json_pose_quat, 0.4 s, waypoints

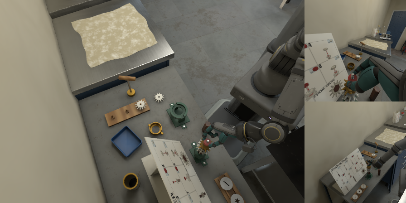R 482 -21 189, 61 -9 -79, -14 -99 0, 10, tips 13 23 104, 13 54 105, 5 37 59. Camera 741 7 888, -29 -37 -88, -72 70 -5
{"arm": {"position": [0.482, -0.021, 0.189], "rotation": [0.023, 0.944, -0.066, 0.323], "gripper": 0.010, "thumb": [0.013, 0.023, 0.104], "index": [0.013, 0.054, 0.105], "middle": [0.005, 0.037, 0.059]}}

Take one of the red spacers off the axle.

{"arm": {"position": [0.470, 0.002, 0.240], "rotation": [0.024, 0.944, -0.067, 0.324], "gripper": 0.000, "thumb": [0.013, 0.032, 0.102], "index": [0.014, 0.045, 0.103], "middle": [0.005, 0.037, 0.055]}}
